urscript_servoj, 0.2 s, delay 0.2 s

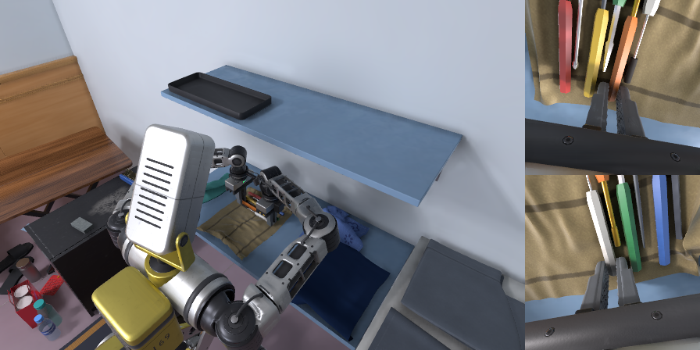R joints 101 6 -100 77 -78 84 -20, 464 26 17, 0 0 -100, 100 -1 0, 12. L joints 89 41 -84 93 90 -96 -39, 478 191 18, 0 0 -100, -100 1 0, 12. Torso joints 186. Base. Camera -152 -477 873, 59 51 -63, 64 -76 -3
servoj([1.7599, 0.1102, -1.7475, 1.3479, -1.3549, 1.4603, -0.3485]) # right
rq_move(228) # right
servoj([1.5600, 0.7231, -1.4706, 1.6293, 1.5711, -1.6680, -0.6742]) # left
rq_move(228) # left
set_torso([0.186])
set_base([0.000, 0.000, 0.0000])

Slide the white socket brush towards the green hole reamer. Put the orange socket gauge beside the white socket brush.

rq_move(193) # right
servoj([1.5596, 0.7230, -1.4711, 1.6294, 1.5716, -1.6657, -0.6741]) # left
rq_move(193) # left
set_base([0.000, 0.000, -0.0003])
